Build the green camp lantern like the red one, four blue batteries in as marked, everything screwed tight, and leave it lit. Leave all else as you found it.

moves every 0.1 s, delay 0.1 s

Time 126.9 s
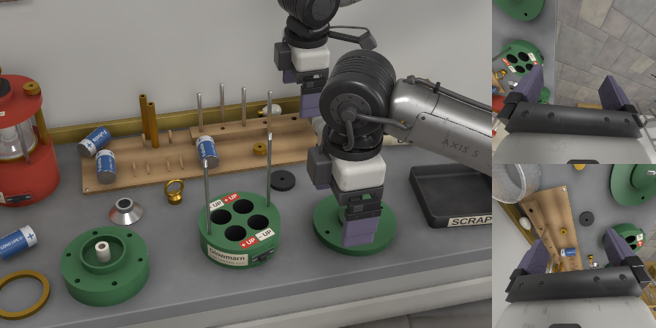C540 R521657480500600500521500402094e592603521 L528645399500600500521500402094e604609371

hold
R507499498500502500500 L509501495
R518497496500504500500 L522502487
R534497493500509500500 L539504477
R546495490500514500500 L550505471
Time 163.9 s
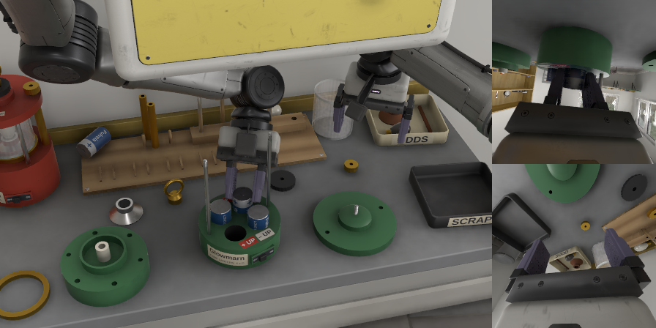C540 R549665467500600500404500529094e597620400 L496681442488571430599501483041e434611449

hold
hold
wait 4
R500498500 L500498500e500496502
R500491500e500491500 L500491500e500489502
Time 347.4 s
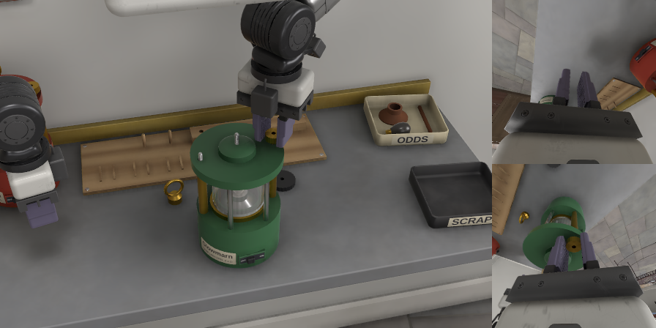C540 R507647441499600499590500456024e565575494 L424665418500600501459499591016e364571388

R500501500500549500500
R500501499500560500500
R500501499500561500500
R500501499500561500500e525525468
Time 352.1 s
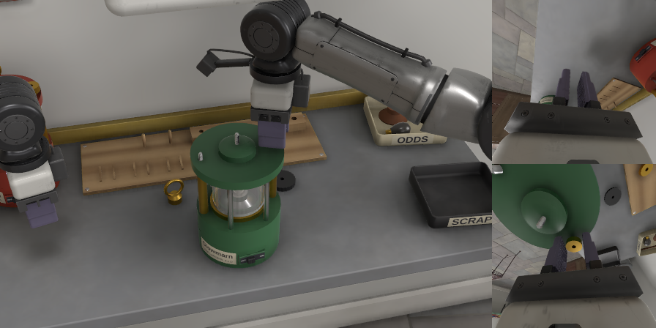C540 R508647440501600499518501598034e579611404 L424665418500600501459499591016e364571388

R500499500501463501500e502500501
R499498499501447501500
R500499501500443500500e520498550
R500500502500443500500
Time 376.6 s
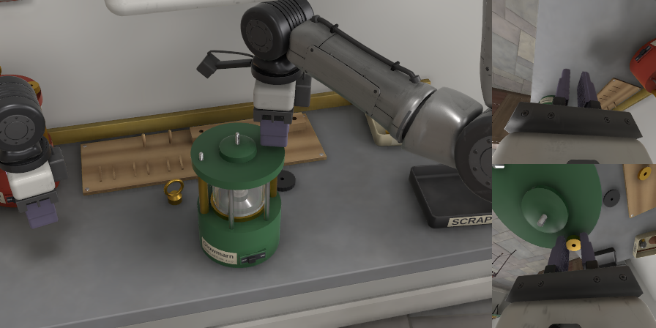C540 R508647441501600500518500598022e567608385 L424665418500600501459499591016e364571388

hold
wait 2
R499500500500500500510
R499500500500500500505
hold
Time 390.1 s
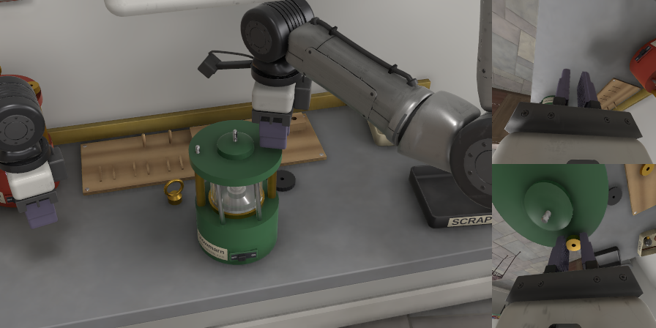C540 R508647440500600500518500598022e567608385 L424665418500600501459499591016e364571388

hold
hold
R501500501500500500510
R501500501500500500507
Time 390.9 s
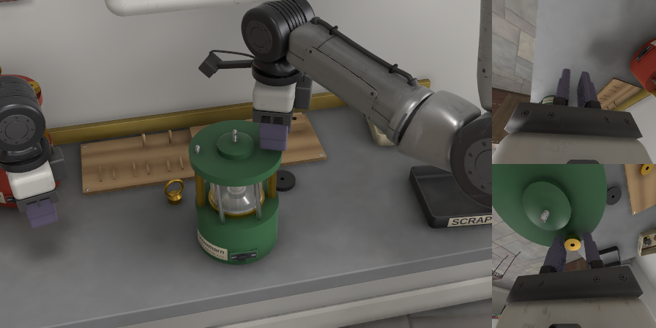C540 R508647440500600500519500598029e567608385 L424665418500600501459499591016e364571388

hold
hold
hold
R500485501500498500511
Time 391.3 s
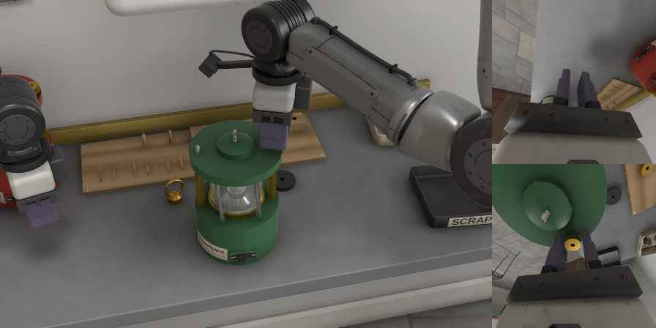C540 R508647440500600500518500598029e567608385 L424665418500600501459499591016e364571388

R504473504500493500500
R515481518500479500500e521506528
R527499532500464500500e540508549
R528514540500455500500e545505559
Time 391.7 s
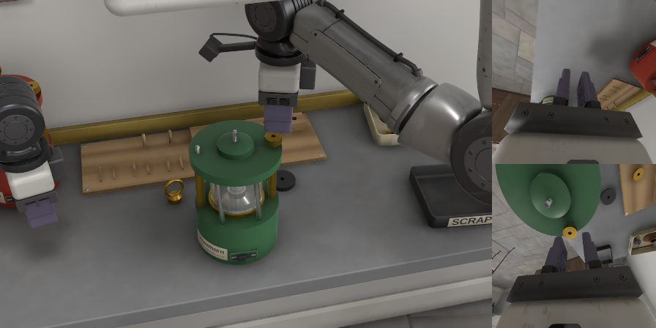C540 R512641445500600500497500600035e575610395 L424664417500600501459499591016e364571387

R519524539500453500500e540500559
R510528536500453500500e531496557
R505528534500453500500e523494554
R500528533500453500500e514493552
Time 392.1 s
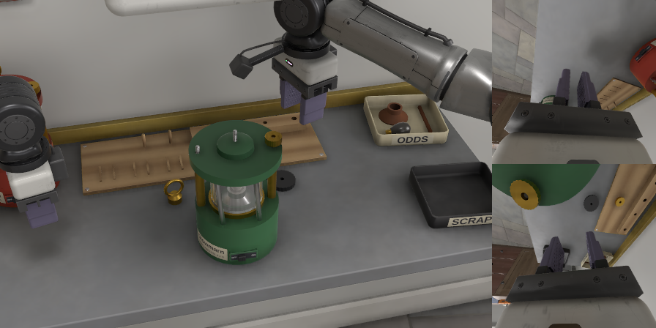C540 R520651461501600500434500575040e589609420 L424665418500600501459499591016e364571387

R496528532500453501500
R491527531500453501500
R487527530500453500500
R482528530500453500500
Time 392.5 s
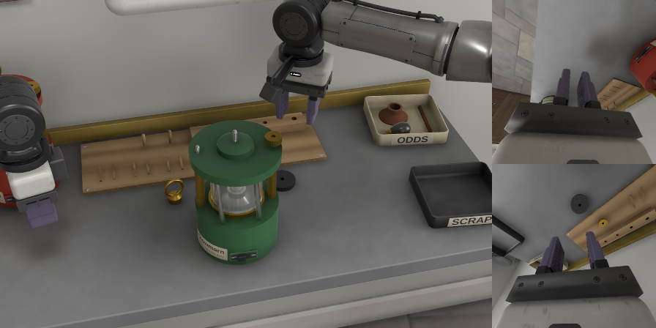C540 R518663474500600500401500516040e589606440 L424665418500600501459499591016e364571388

R477530529500453500500
R472535526500453500500
R471540522500457501500
R480538513500470501500
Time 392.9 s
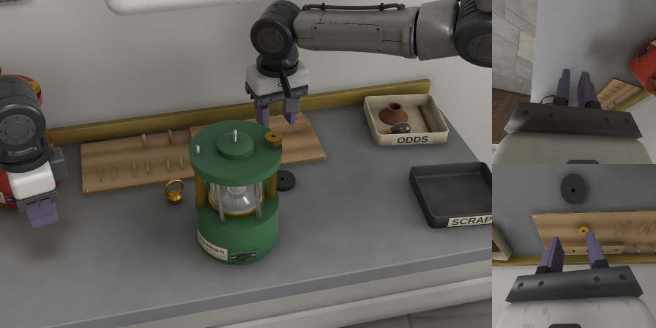C540 R507677486500600500414500449040e576605455 L424665418500600501459499591016e364571388

R492531504500485500500
R500519499
R501507500500499500500
hold
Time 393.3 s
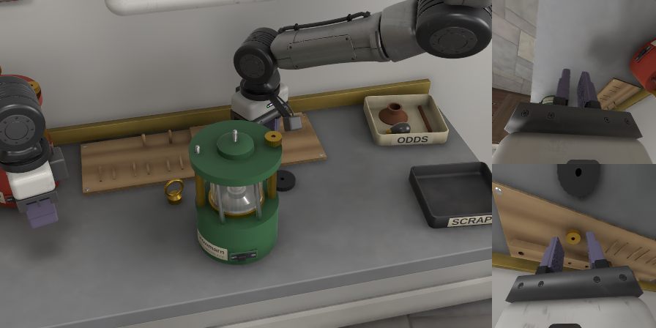C540 R504688489500600500426500433040e570605457 L424665418500600501459499591016e364571388

R500499500
hold
hold
R500509500
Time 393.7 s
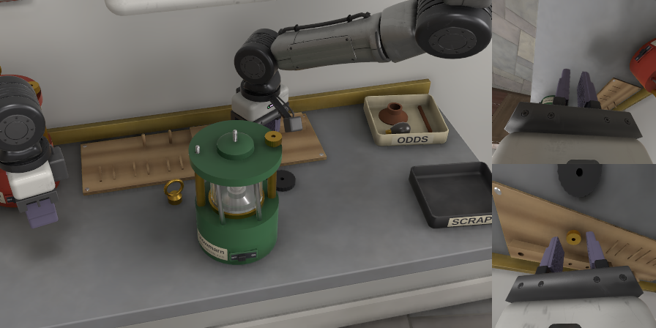C540 R504688489500600500426500433040e570605457 L424665418500600501459499591016e364571388

R500516500501500500479
R499512499
R500504500500500500500
hold
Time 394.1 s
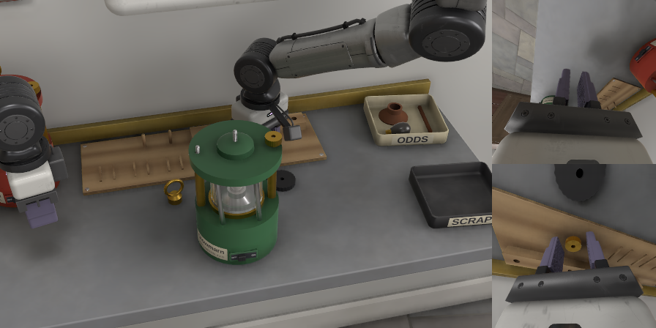C540 R504692488500600501426500433035e567606456 L424665418500600501459499591016e364571388

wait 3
R500500500500500500494
hold
hold
R500486499500498500500e510497506
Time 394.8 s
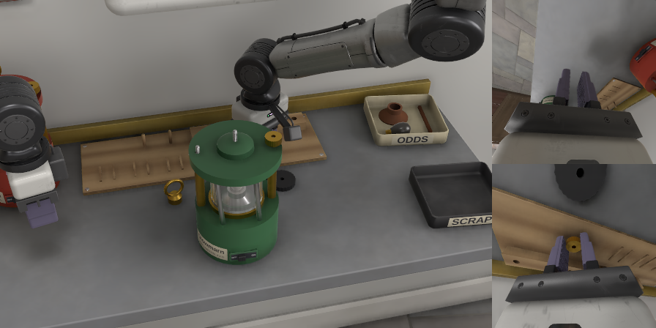C540 R504692489500600500426500433023e567606456 L424665418500600501459499591016e364571388

R499470498500492500500
R497454494500477500500
R494446486500463500500
R491447479500455500500
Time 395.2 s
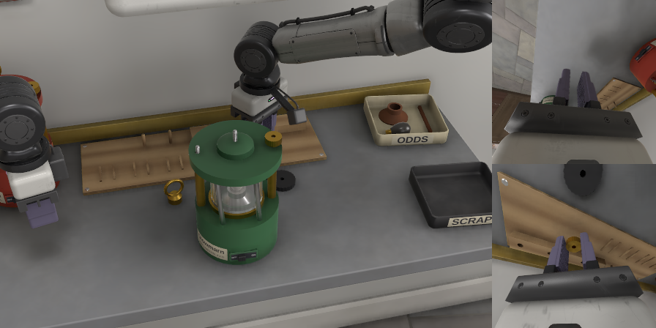C540 R503678487499600501443500418023e576602462 L424665418500600501459499591016e364571388

R490453476499453499500
R488458474499452499500
R487462472499451500500
R487466470499451500500e491484525
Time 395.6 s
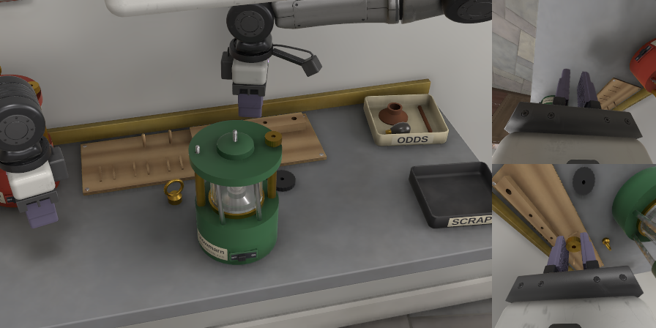C540 R498658477499600500508500400023e578595471 L424665418500600501459499591016e364571388

R487469469500451500500
R485471468500452500500
R484473466500452500500
R483475463499452500500
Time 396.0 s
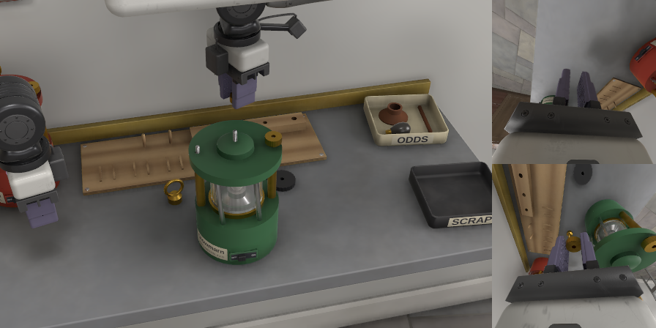C540 R492645463499600500572500430023e571589480 L424665418500600501459499591016e364571388

R482476460499452500500
R480479455500452500500
R479485453500454500500
R482501460500462500500
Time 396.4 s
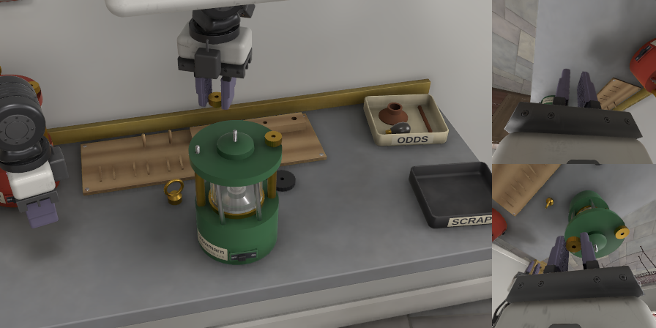C540 R484636446500600500600500494023e553586485 L424665418500600501459499591016e364571388

R488516472500472500500
R494521486500485500500
R498517496
R500509500
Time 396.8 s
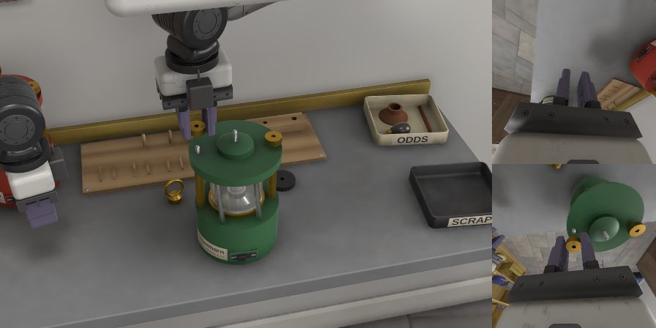C540 R480642436500600500596500528023e546587483 L424665418500600501459499591016e364571388

hold
hold
hold
R500504501
R500507501
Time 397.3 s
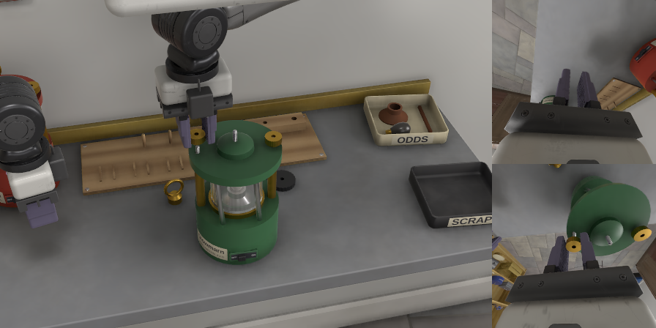C540 R480643436500600500596500528023e546587483 L424665418500600501459499591016e364571388

R500507500
R500506500
R500505500
R500505500
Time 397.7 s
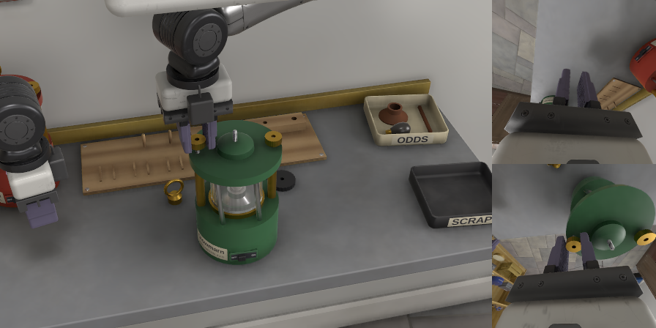C540 R480646436500600500596500528023e546588482 L424665418500600501459499591016e364571388

hold
hold
hold
hold
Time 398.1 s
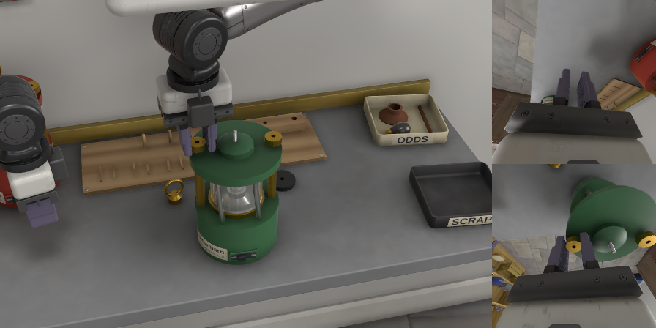C540 R480647436500600500596500528023e546588482 L424665418500600501459499591016e364571388

R500502500500523500500
R500502500500546500500
R500502500500557500500
R500501500500558500500
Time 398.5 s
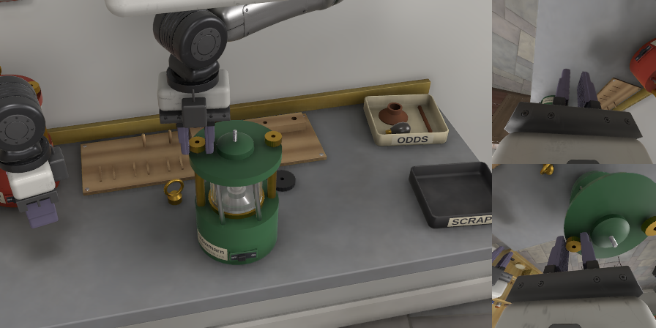C540 R480647436500600500599500486023e552595474 L424665418500600501459499591016e364571388

R499501500500558500500
R499502500500558501500
R499501500500558501500
R499501500500558500500
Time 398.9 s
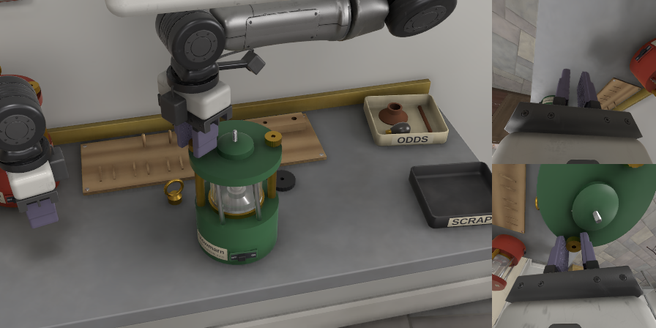C540 R480647436500600500555500417023e558605459 L424665418500600501459499591016e364571388

R499501500500557500500
R499501500500558501500
R499501500500558501500
R499501500500558500500
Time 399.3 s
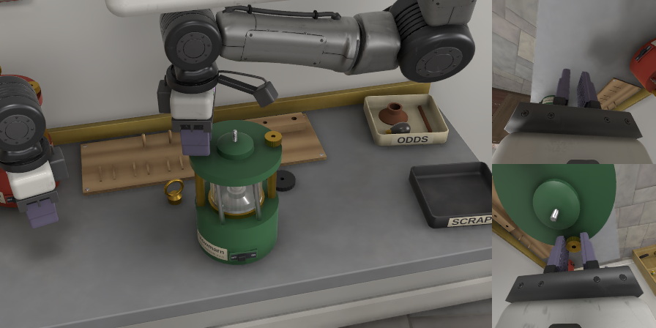C540 R480647436500600501476500403023e560612441 L424665418500600501459499591016e364571388

R499501500500558500500e500508456
R500501500500558501500
R500501500500557501500
R500501500500557500500
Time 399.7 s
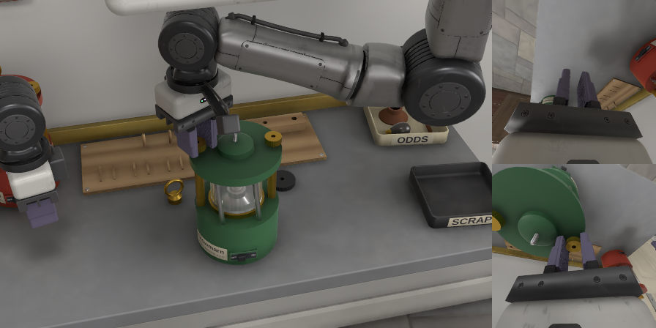C540 R480647436500600501412500453023e559614422 L424665418500600501459499591016e364571388

R500501500500558500500e488500452
R500501500500558500500
R500501501500558501500
R500501501500558500500e481491455
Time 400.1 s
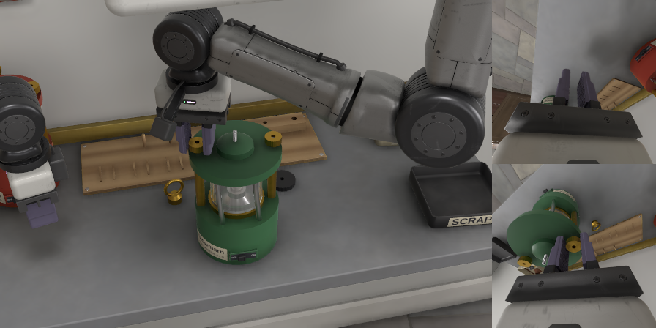C540 R480647436501600500406501534023e553613402 L424665418500600501459499591016e364571388

R500501500500558500500
R500501500500558500500e479487461
R500502500500558500500e486491477
R500502500500557500500e496497493
